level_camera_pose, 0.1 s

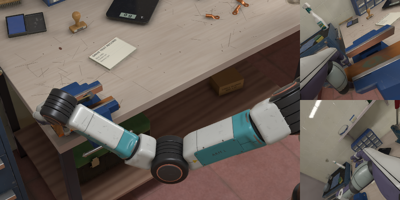R 118 657 1155, -95 9 -30, -29 13 95, 93, tips 15 -10 122, 21 103 119, 4 105 123, -13 105 119, -28 101 98. L -266 1067 927, 11 99 9, 64 0 -77, 23, tips 10 -15 122, 16 -75 123, 7 -33 70, -8 -29 64, -17 -31 56. Camera 2014, -1 72 69, 100 1 0
R530664539405509470471513595093t500500500i500500500m500500500r500500500l500500500 L434767482511599509564500423023t500500500i500500500m500500500r500500500l500500500

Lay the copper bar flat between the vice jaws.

L434767482512599510564500423008t506475494i503527494r500500499l501500501
